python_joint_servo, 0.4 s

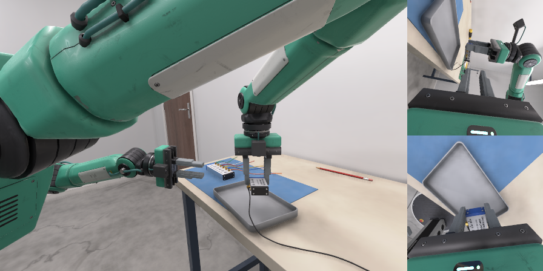R joints 7 111 -22 121 103 -68 16, 397 -504 80, 0 2 -100, 13 -99 -2, 39. L joints 54 -2 -83 101 -137 18 102, 367 -356 115, -4 -100 -8, 0 -8 100, 20. Torso joints 532. Camera -103 -509 300, 95 27 -18, 26 -96 -8
right.servo_j([0.125, 1.929, -0.375, 2.114, 1.791, -1.182, 0.279])
right.gripper.move(0.039)
left.servo_j([0.947, -0.035, -1.443, 1.756, -2.396, 0.313, 1.788])
left.gripper.move(0.020)
torso.move(0.532)

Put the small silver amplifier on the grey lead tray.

right.servo_j([-0.204, 1.767, -0.030, 2.090, 1.624, -1.267, 0.147])
right.gripper.move(0.000)
left.servo_j([0.956, 0.019, -1.445, 1.809, -2.383, 0.308, 1.790])
